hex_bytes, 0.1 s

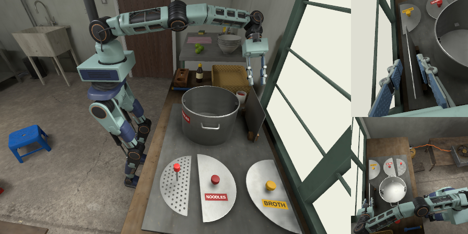R 356 349 685, 0 72 -69, -100 6 6, 38. Base. Camera 587, -2 63 78, 100 3 0

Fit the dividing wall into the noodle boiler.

7E180F8887EC7FC801BA3800800800
